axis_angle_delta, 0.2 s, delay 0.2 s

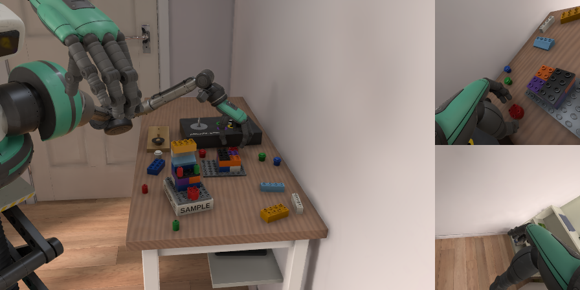R 536 -2 385, 0 0 -100, 100 0 0, 96, tips 15 -12 123, 21 106 124, 4 106 125, -13 107 122, -28 104 102. L 400 630 46, 0 0 -100, -95 -32 0, 43, tips 15 -17 125, 23 -76 126, 6 -76 125, -10 -40 66, -21 -39 59. Base. Camera 905 -316 537, -46 78 -43, 85 53 4

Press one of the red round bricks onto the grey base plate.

right position: 0.0 0.0 0.0
left position: 0.0 0.0 -2.2; gripper: 3.2; thumb: 0.0 -0.6 0.0; index: 0.0 0.6 0.0; middle: 0.0 0.5 0.0; ring: -0.1 0.0 0.0; little: 0.0 0.0 0.0
base: 0.0 0.0 0.0
